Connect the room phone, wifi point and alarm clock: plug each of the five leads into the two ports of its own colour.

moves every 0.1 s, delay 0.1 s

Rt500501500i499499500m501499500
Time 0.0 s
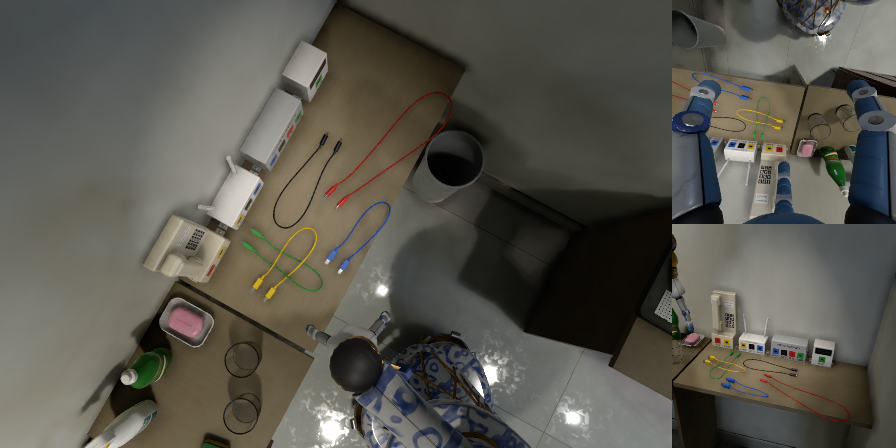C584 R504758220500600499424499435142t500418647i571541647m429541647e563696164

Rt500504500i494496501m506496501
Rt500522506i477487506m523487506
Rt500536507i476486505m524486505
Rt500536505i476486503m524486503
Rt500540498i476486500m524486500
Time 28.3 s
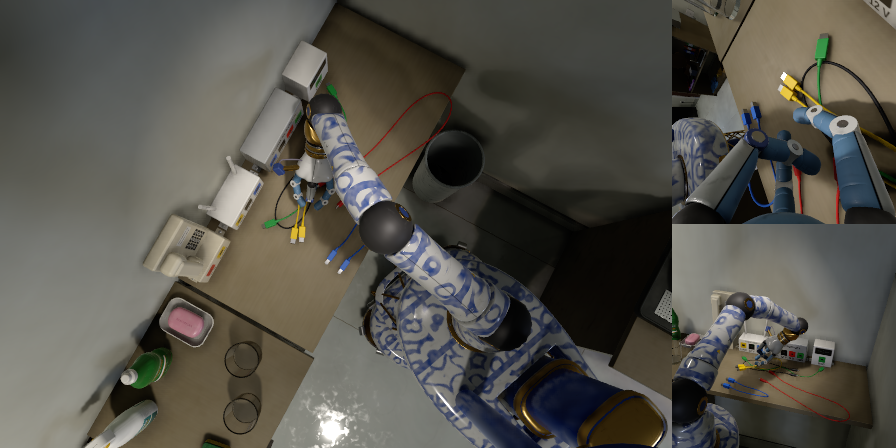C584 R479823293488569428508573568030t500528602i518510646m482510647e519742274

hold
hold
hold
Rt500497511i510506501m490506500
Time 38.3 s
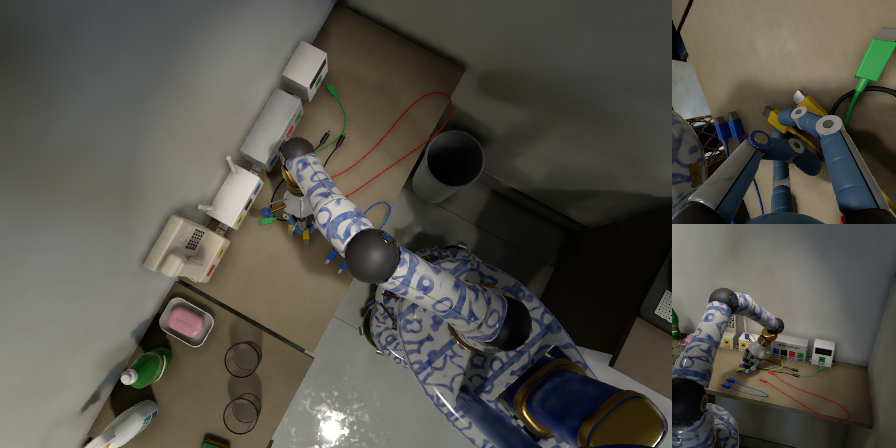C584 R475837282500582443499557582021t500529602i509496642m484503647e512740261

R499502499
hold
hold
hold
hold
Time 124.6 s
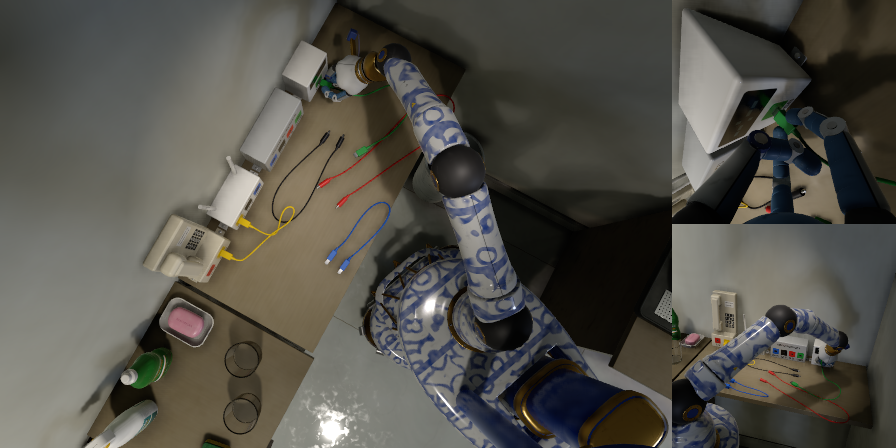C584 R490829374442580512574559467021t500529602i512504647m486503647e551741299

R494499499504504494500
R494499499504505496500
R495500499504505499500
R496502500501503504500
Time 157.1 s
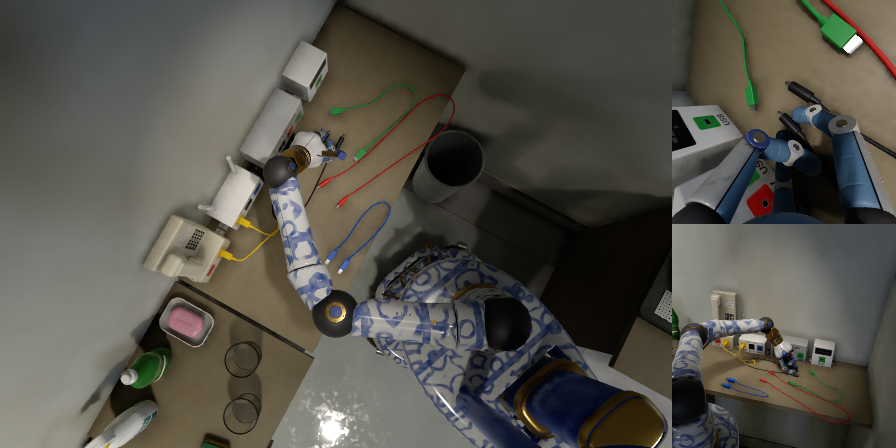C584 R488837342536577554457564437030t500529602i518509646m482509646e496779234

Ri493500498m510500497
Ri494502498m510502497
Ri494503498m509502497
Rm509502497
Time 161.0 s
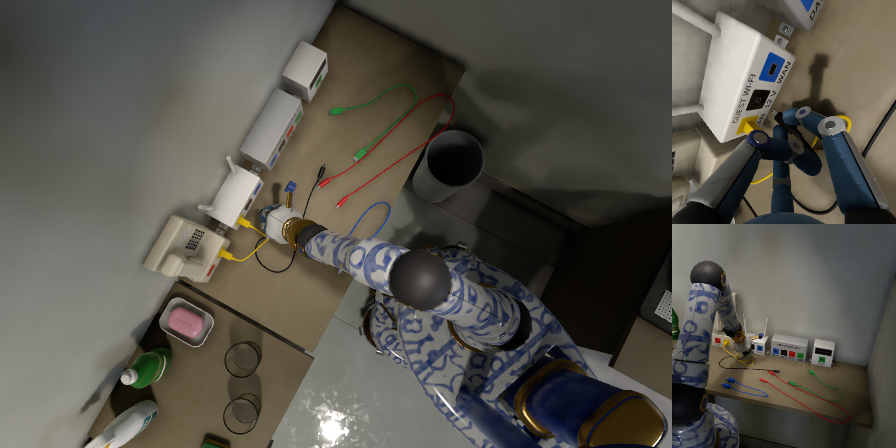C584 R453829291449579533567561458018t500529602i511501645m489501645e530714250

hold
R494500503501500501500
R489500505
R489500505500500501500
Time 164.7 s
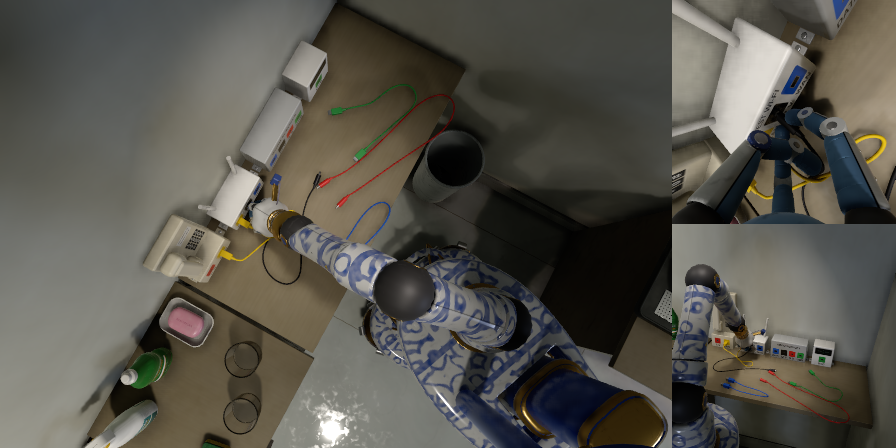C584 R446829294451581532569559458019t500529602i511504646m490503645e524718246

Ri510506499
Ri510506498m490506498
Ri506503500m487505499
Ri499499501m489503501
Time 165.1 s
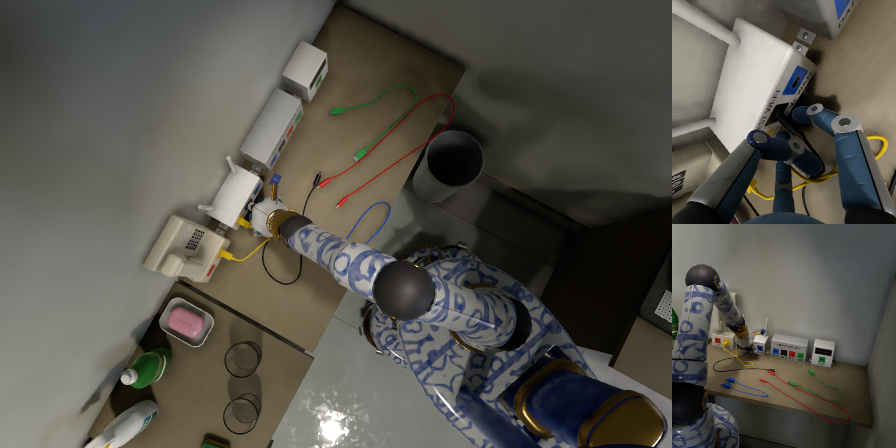C584 R445829294450581532569559458031t500529602i520509644m483509643e524718246

Ri496497502m490501505
Rm499496504
Rm506491502
Ri498499500m507490501
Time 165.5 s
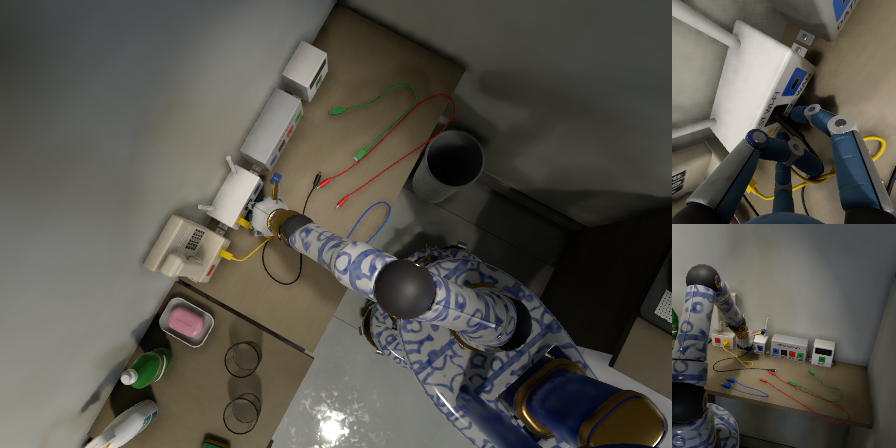C584 R446829294450581532569559458030t500529602i518507646m481509645e524718247

Rm507489500
hold
R500500500500501500500m499497499
Ri499501500m497505500
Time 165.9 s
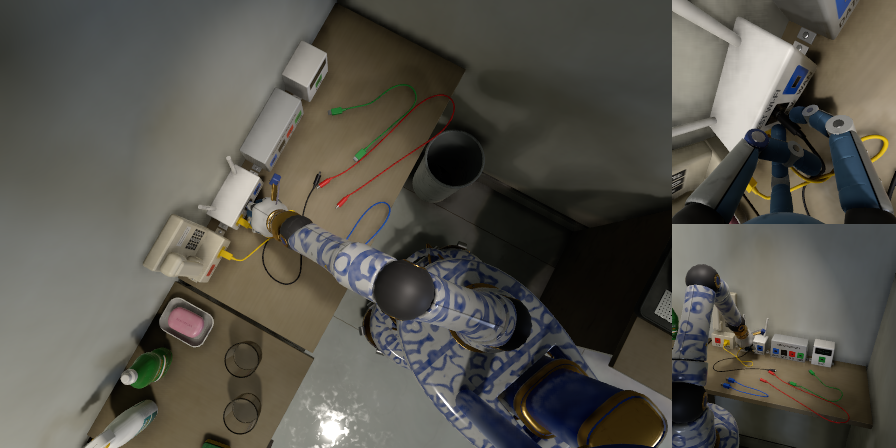C584 R445829294450581532569559458023t500529602i516506646m488498645e524718246

Rm496509500
R501501500i499501500m495512501
R505502497500498500500m493516502
R510502495500496501500m493512503
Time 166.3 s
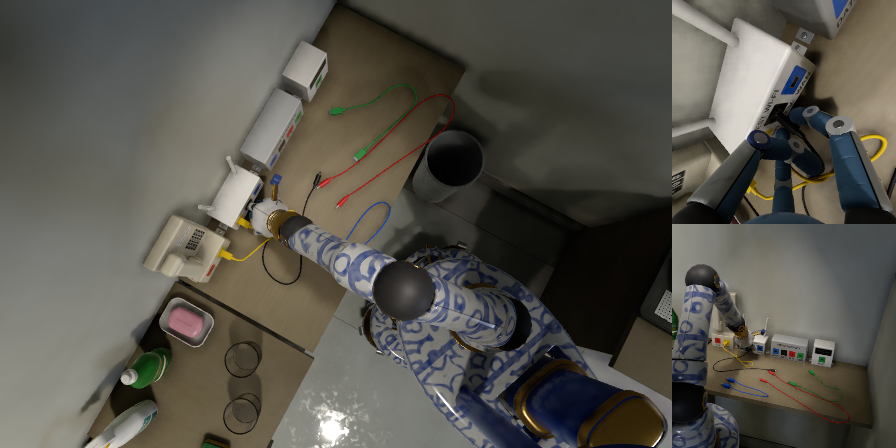C584 R446829294450581532569559458026t500529602i515507646m485508645e524718246

R512502494500496502500t500500499i500501500m499501501
R511502494500496501500m502494500
R506501496t500499500m504493499
R502500498499499500500t500500501
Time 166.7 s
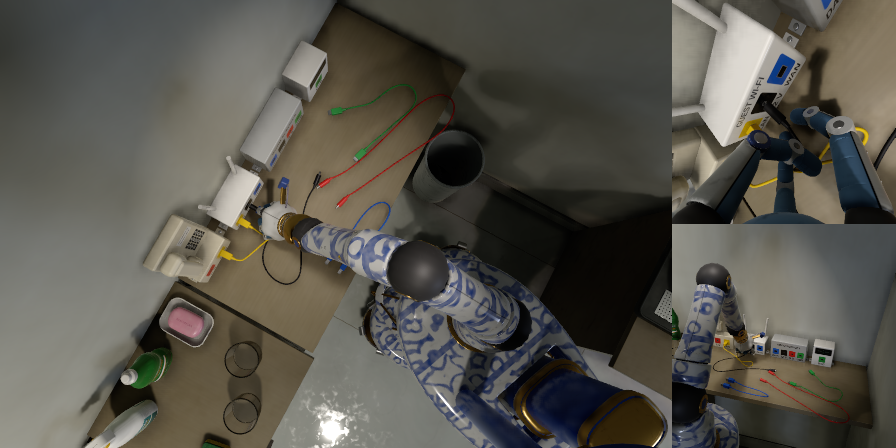C584 R450830291448580529570560462029t500529601i515508646m483512647e529716254

Rm502498500
hold
Ri490495499m508494500
Ri488494498m511493498
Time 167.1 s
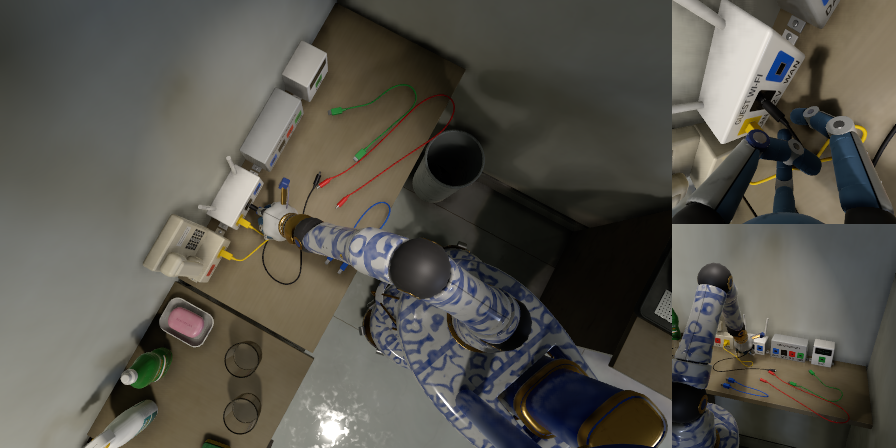C584 R450830291447580529571560462027t500529602i515508646m485509647e530715255

hold
Ri491495496
Ri487494494m510495495
Ri484492491m514493491
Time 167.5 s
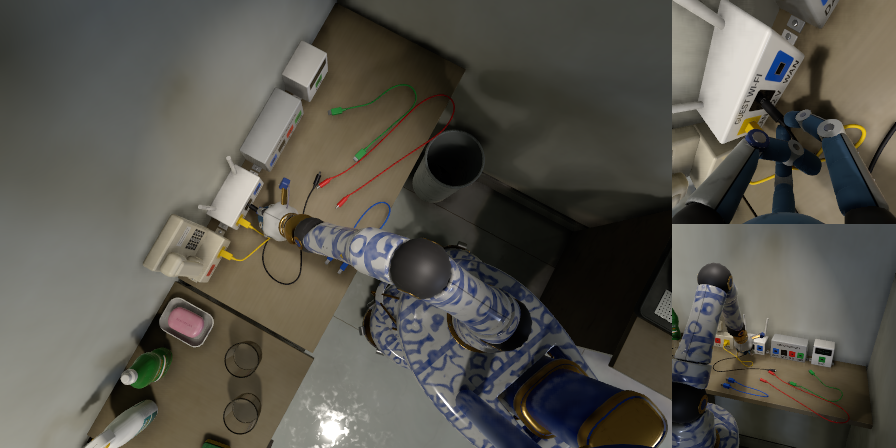C584 R451830291447580528571560462016t500529602i508504646m491504647e530715255

Ri481492489m519492488
R499499501t500500499i480493487m522493486
Ri478494485m523495486
Ri477496485m524497486
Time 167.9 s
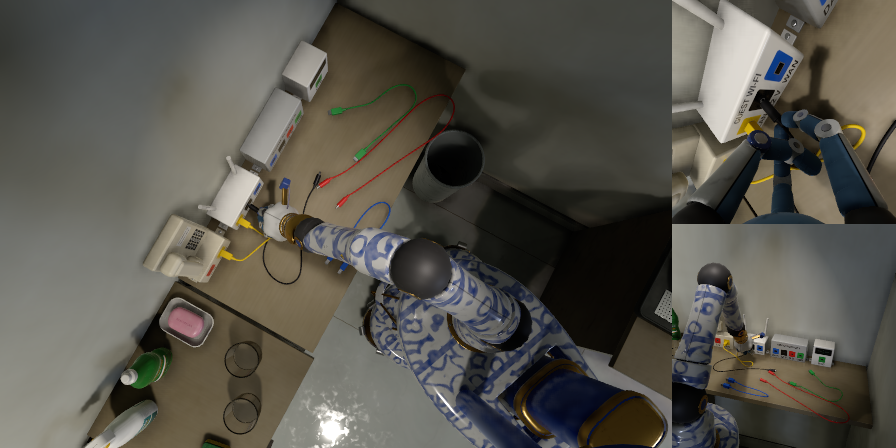C584 R451830291448580528571560462014t500529602i507501645m491502645e530715255

hold
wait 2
R497500503
R495499505
R493498505
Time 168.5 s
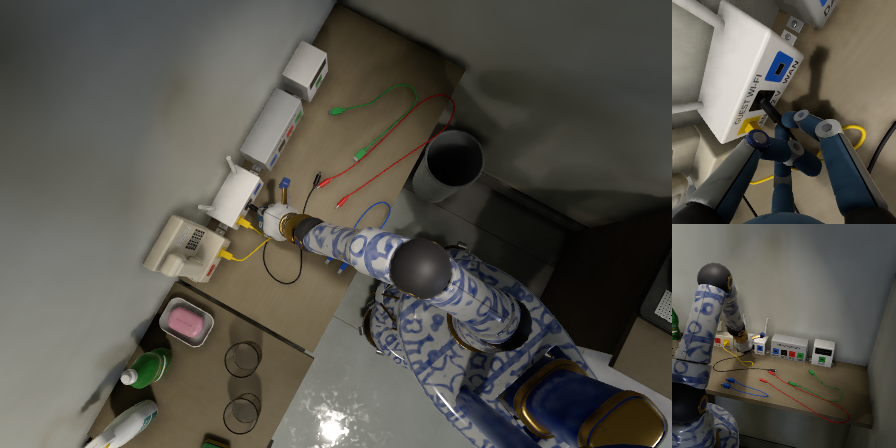C584 R451830291448580528571560462014t500529601i507502645m492503645e530715255

R491498505
hold
hold
hold
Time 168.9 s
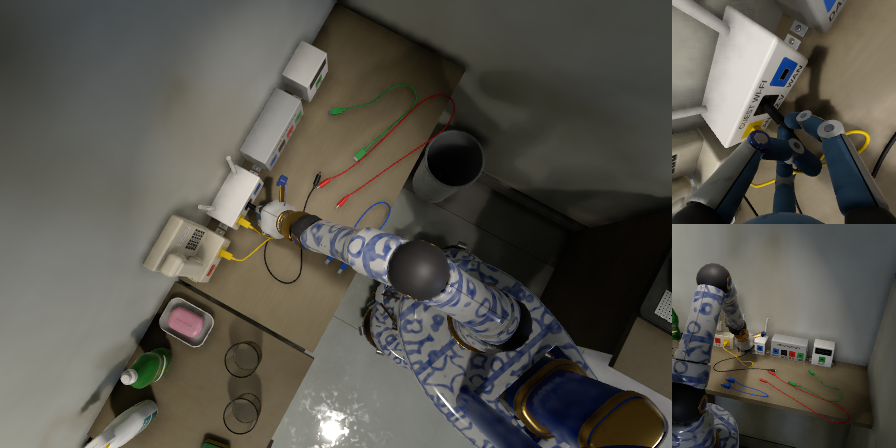C584 R449829292448580528571559462016t500529601i507505646m492506646e529716254

R493499504
R490498506
R491498505
Rt500500501i494491496m507490496
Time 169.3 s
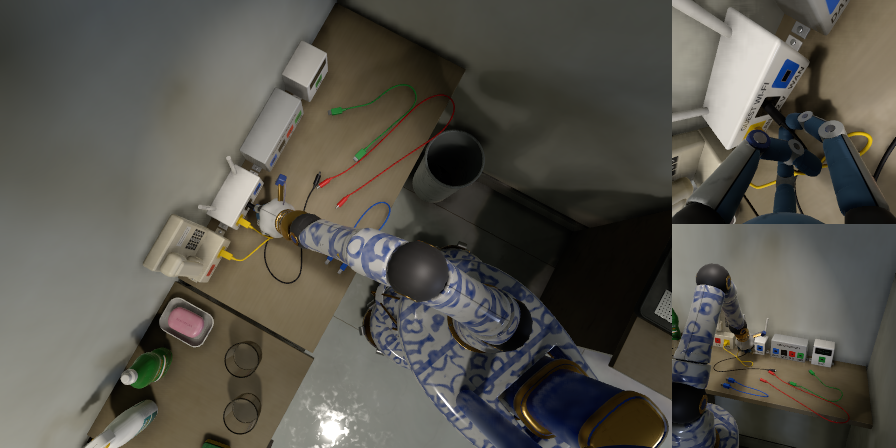C584 R449829293448581528571559462018t500529601i507508646m492508646e529716254

R493499504i491485493m511483493
Ri489480491m510480492
Ri489479490m511478490
Rt500500499i499491495m500490495
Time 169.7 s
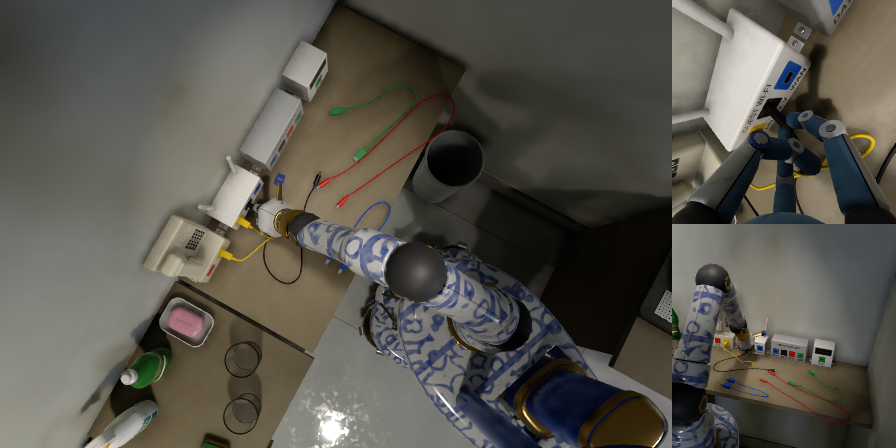C584 R448829293448581528571559462018t500529602i508507646m492507647e528716253

R493497504501500502500i508498498m492498498
Ri511503499m489503499
Rt500500501i511504499m490506499
Ri506508501m494510501
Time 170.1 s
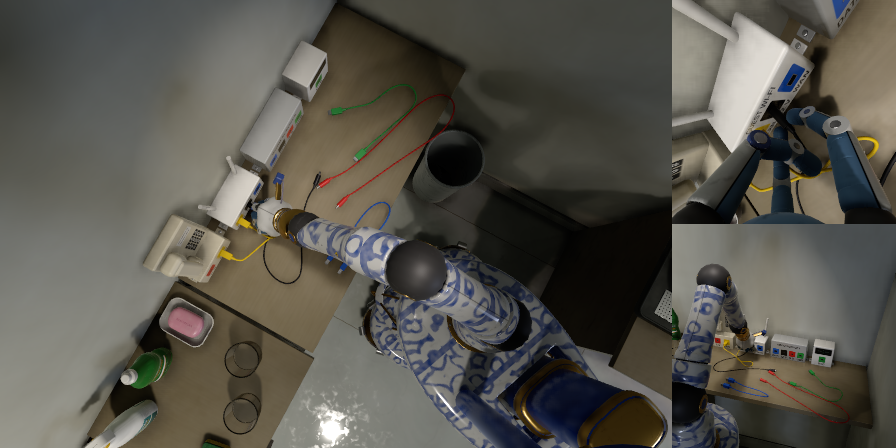C584 R447829294447580528570560462024t500529601i515504645m485503645e528716254

R500500500i500505502m500505502
Ri497501501m503501501
Ri496499501
hold
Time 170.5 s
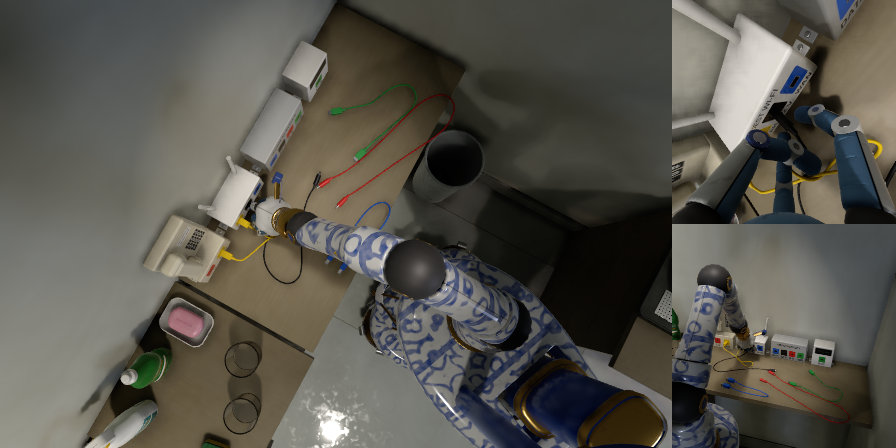C584 R446829294447580528570560462032t500529602i519511646m481511647e528717254

Rm501499500
hold
hold
R504489501500498500500
R509480502500496500500
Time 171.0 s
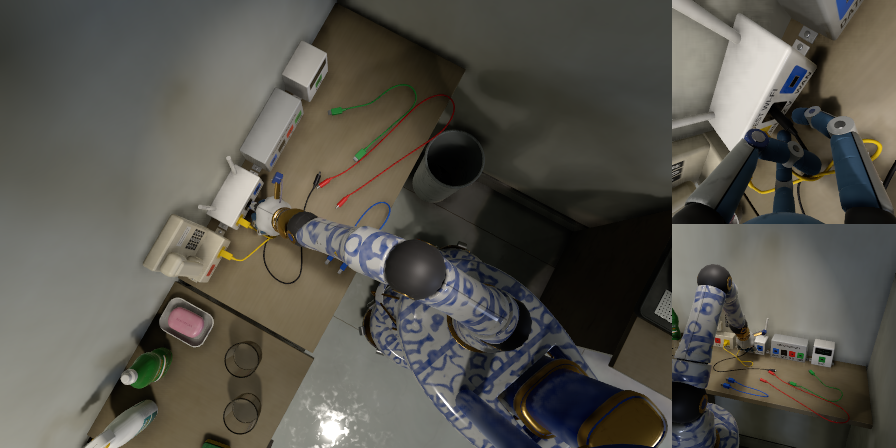C584 R447829294447580528570560462029t500529602i516510647m483510646e528717254

R520482506501492501500
R529488509501487502500
R534491511500484503500
R536494511500482504500
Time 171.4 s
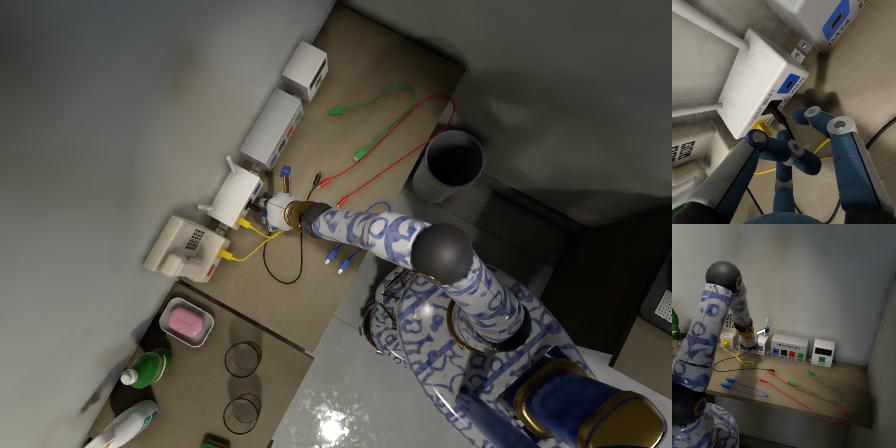C584 R454822296443579523573562471029t500529602i516510647m483510646e541711263

R537496511500482504500
R541497514500480505500
R545499515500478505500
R547501516499477506500e567526530
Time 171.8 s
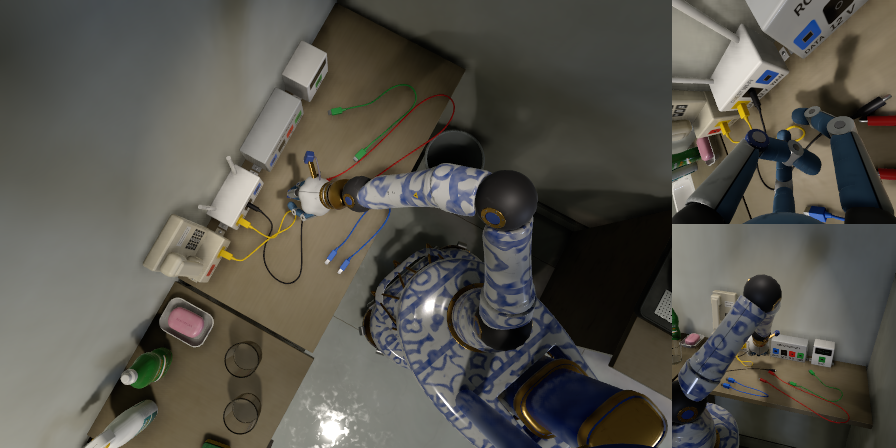C584 R471820300435575507575566492029t500529603i516510647m484510646e569715284

R547504515499477505500e554523519
R545508514498478505500e540520513
R543511514498479505500e525516510
R528508509498486503500e512510506
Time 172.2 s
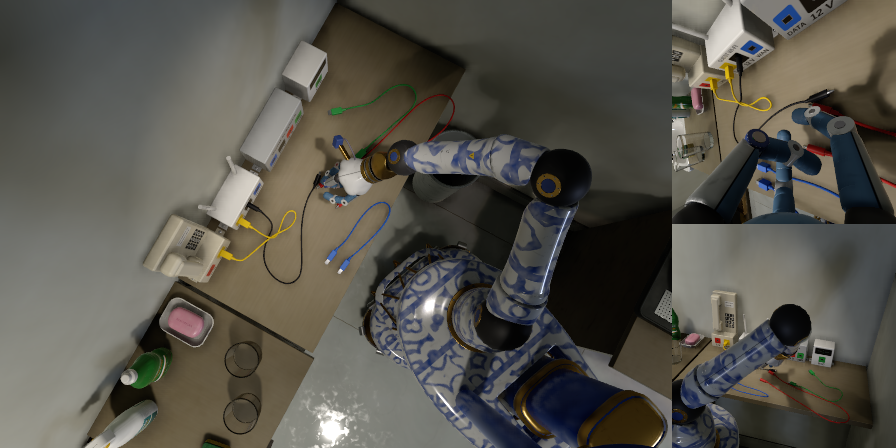C584 R491821306431571485569571516029t500529602i516510647m484510646e592724293

R511503503499494501500e503504503
Re499501501
hold
Ri504502500m497502500
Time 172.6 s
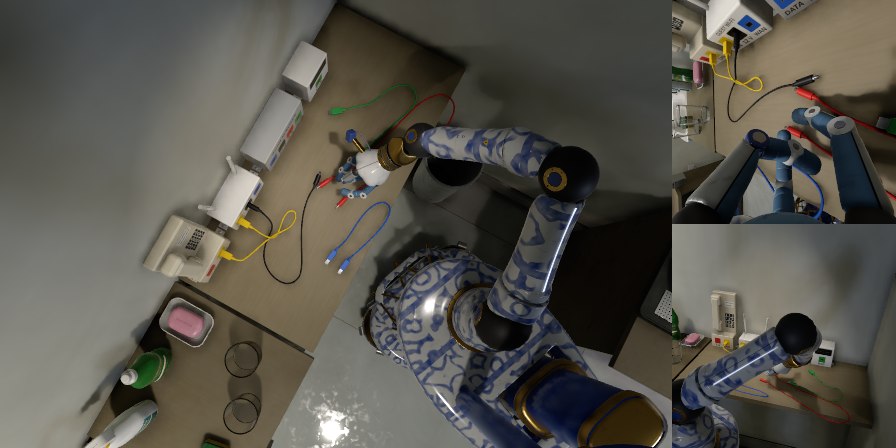C584 R498823308431568475564573524029t500529603i516510647m484510646e595727295

R500500500
hold
hold
hold
hold
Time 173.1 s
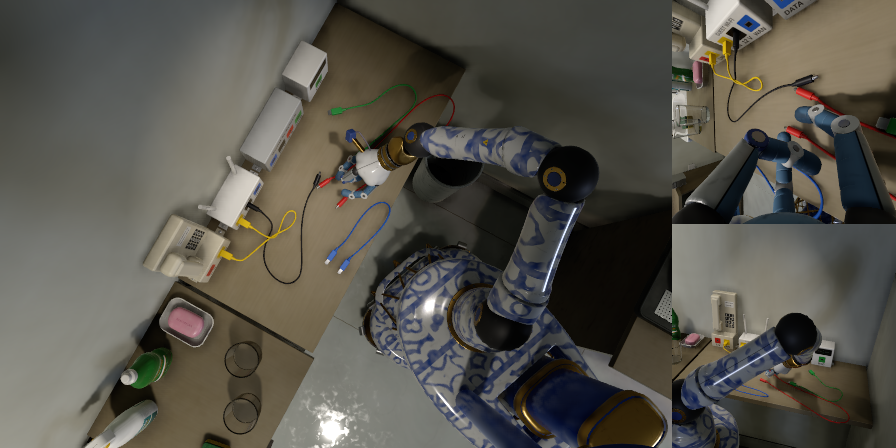C584 R498823308431568475564573523034t500529602i520512647m481511647e595727295

hold
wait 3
R486510507502494496500e469500504
R475520513504489491500e442502507
R475523512504490492500e446505506
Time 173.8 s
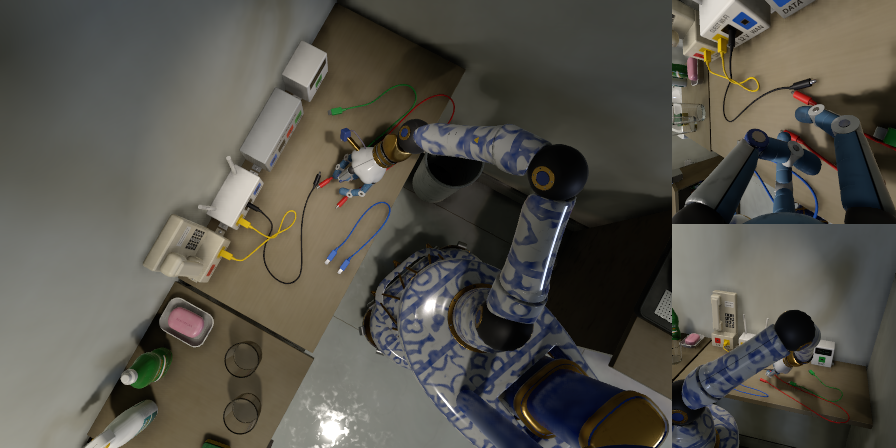C584 R495827310436571472565570529034t500529603i520512647m481511647e590727296

R485520507503494495500e464508505
R494517503502497497500e479508504
R498514501e490506503
R500507500e496503501
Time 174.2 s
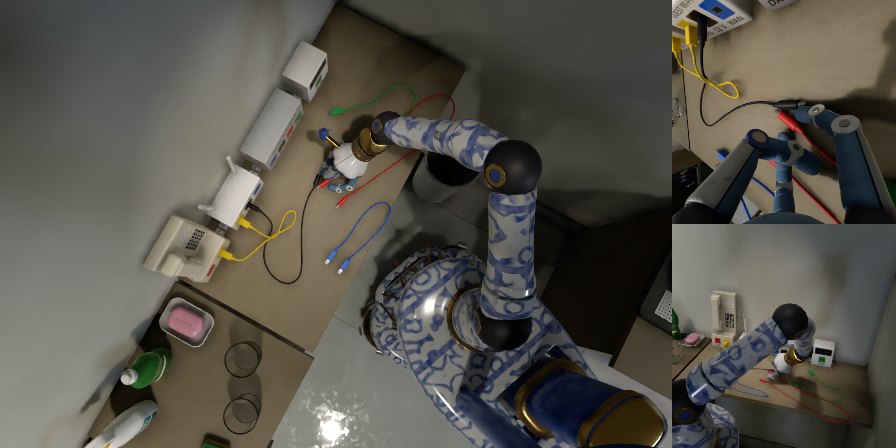C584 R489835313444577469567564536033t500529602i520511647m481511646e573730299

R500503500e499501501
Ri500505502m499504502e500501501
Ri500507502m498507502
Ri490500502m510500502
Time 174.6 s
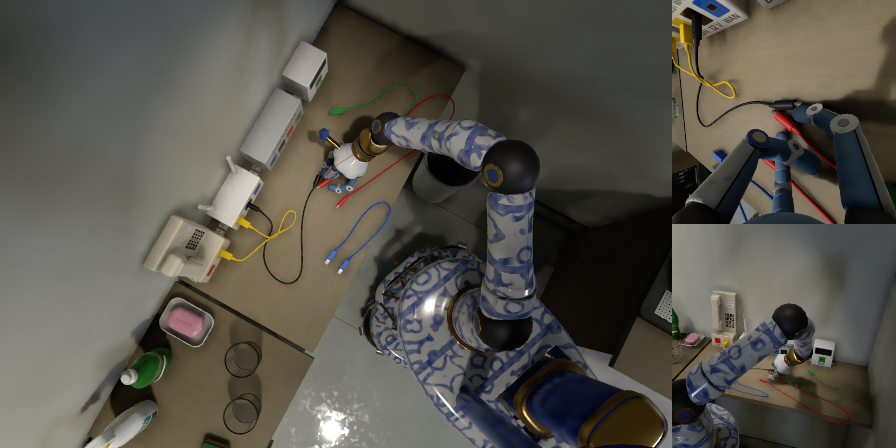C584 R489836313444577469568564537032t500529603i519509646m481509646e572731299

Ri484496497m516496497
Ri482496496m517497497
Ri480494491m519495492
Ri478494487m521494488
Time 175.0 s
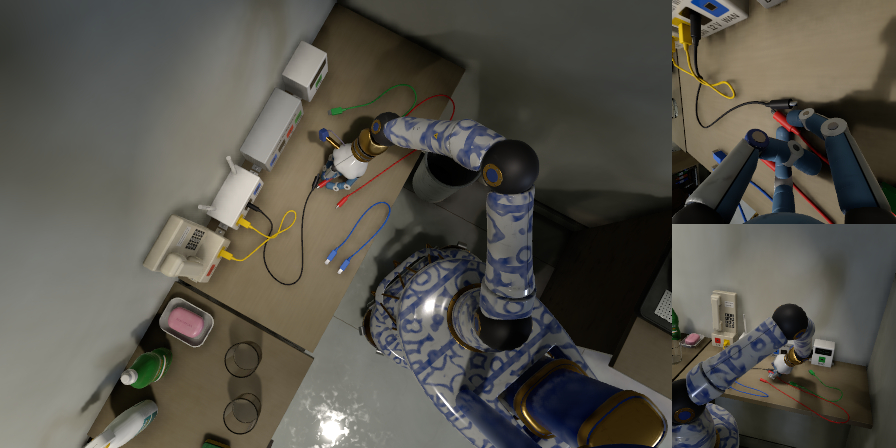C584 R489836313444577469568564537020t500529602i511506646m488506647e572731299

Ri478494486m522494487
Rm521496488
hold
hold
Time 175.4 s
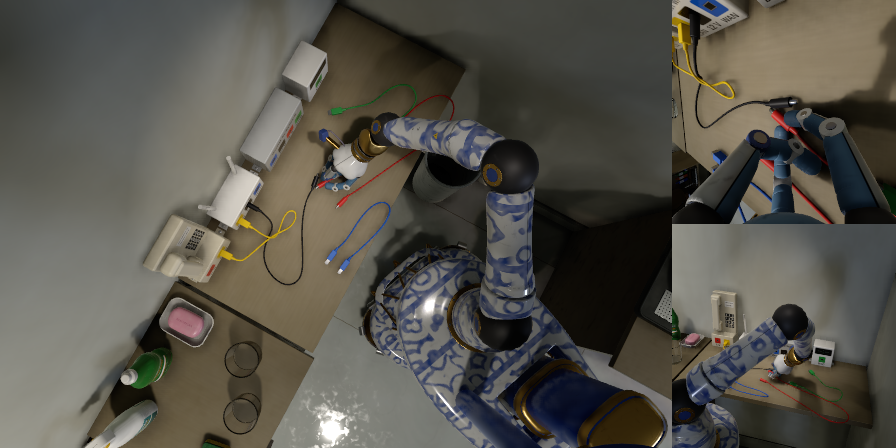C584 R489837313444577469568564537018t500529602i510503645m489503646e572731299

hold
hold
Ri485495492m517495491
Ri484494491m518494490
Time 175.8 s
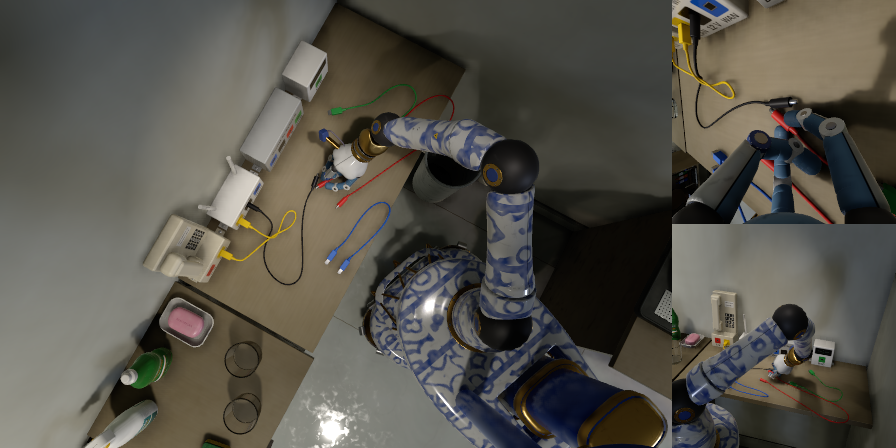C584 R489837313444577469568564536018t500529603i510503645m489503646e572731299

Rt500500499m518495490
Ri483497491m517497491
Ri484498492
Rt500500501i484497492
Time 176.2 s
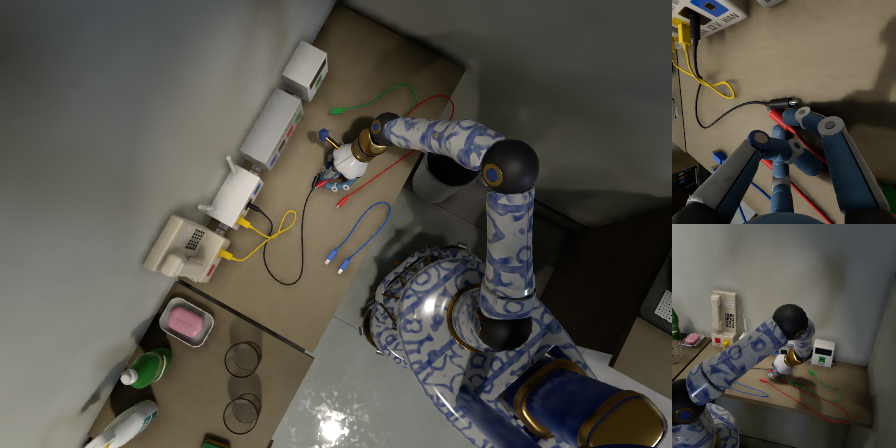C584 R489837313444577470568564536018t500529602i510500645m489501645e572731299

hold
hold
hold
R500485502500503500500e496486489
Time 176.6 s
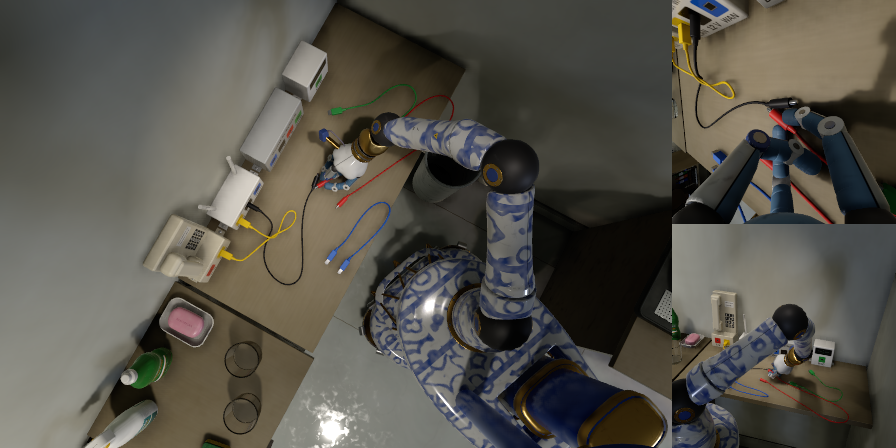C584 R489837313444577470568564536018t500529603i511500645m489501645e572731299

R499469504500507500500e492472478
R496462509501517500500e494466471
R493465516501526499500
R493476519500531499500
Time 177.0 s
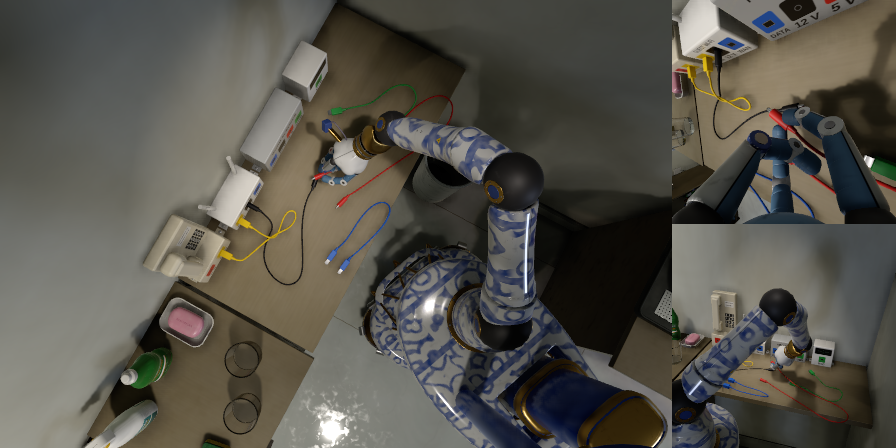C584 R488824317439577481574564523018t500529603i511500645m489501645e570721291

R493487519500532499500
R493496520501532499500
R492503520501532498500
R492511520500531498500
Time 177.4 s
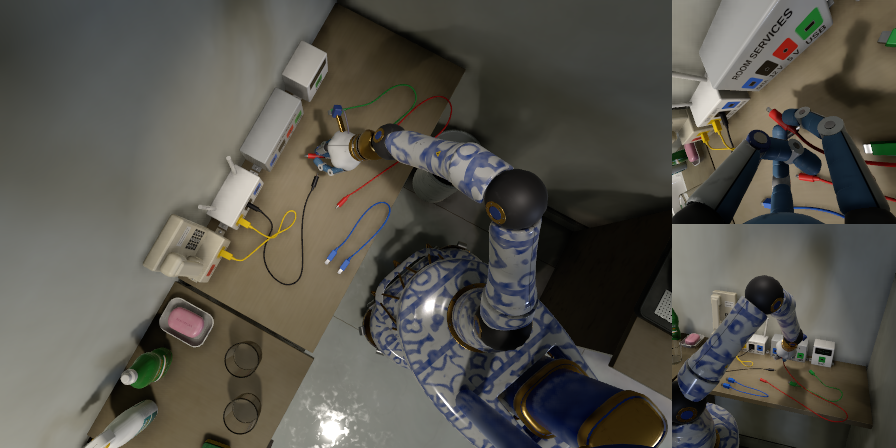C584 R485819326439578511577562486018t500529603i511500645m489501645e568713282

R491518519501529499500
R489521517501521499500
R487519514500512499500
R490512507500505499500
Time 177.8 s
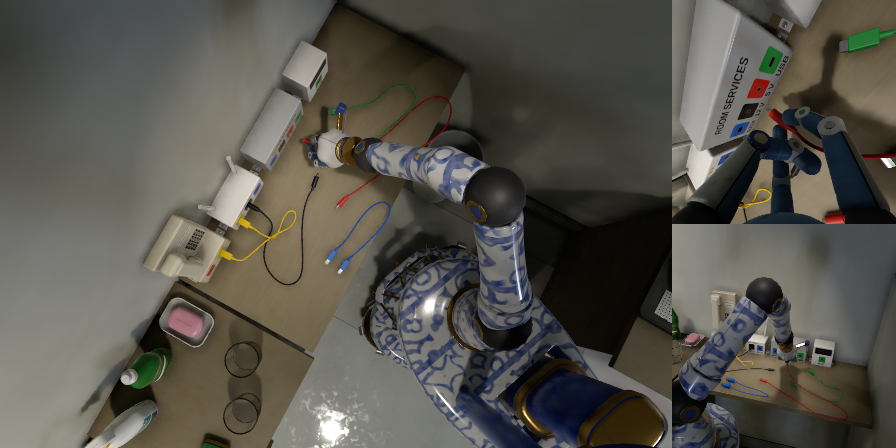C584 R481827335448580532568561459018t500529603i511500645m489501645e561717284

R496504502501502500500
hold
hold
hold
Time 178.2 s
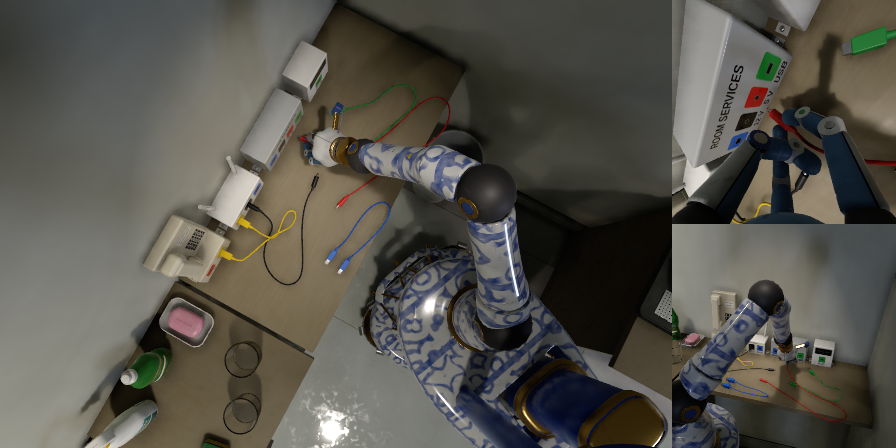C584 R479829336450579534567561458018t500529603i511500645m489501645e558719286

R495501503500501500500
R490502506
R489502505500501500500
R492500504
